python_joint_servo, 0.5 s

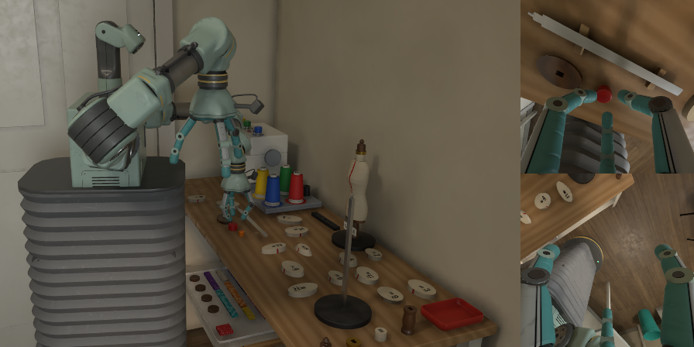R joints 170 74 -129 114 -126 160 -74, 278 -420 397, 0 0 -100, -71 -71 0, 142, tips 0 -82 147, 71 41 147, -71 41 147. L joints 87 36 -103 126 -130 95 43, 380 138 53, 0 1 -100, 95 -33 0, 36, tips 0 26 147, 22 -13 147, -22 -13 147. Torso joints 308. Base. Camera 223 -1483 696, 14 95 -29, 99 -14 3
right.servo_j([2.976, 1.286, -2.253, 1.998, -2.193, 2.795, -1.287])
right.gripper.move(0.142)
right.move_thumb(0.000, -0.082, 0.147)
right.move_index(0.071, 0.041, 0.147)
right.move_middle(-0.071, 0.041, 0.147)
left.servo_j([1.519, 0.632, -1.806, 2.193, -2.266, 1.664, 0.749])
left.gripper.move(0.036)
left.move_thumb(0.000, 0.026, 0.147)
left.move_index(0.022, -0.013, 0.147)
left.move_middle(-0.022, -0.013, 0.147)
torso.move(0.308)
base.move(0.000, 0.000, 0.000)

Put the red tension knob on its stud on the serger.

right.servo_j([2.971, 1.289, -2.250, 2.002, -2.193, 2.792, -1.282])
left.servo_j([1.472, 0.636, -1.826, 2.195, -2.318, 1.644, 0.769])
left.gripper.move(0.044)
left.move_thumb(0.000, 0.030, 0.147)
left.move_index(0.026, -0.015, 0.147)
left.move_middle(-0.026, -0.015, 0.147)
torso.move(0.309)
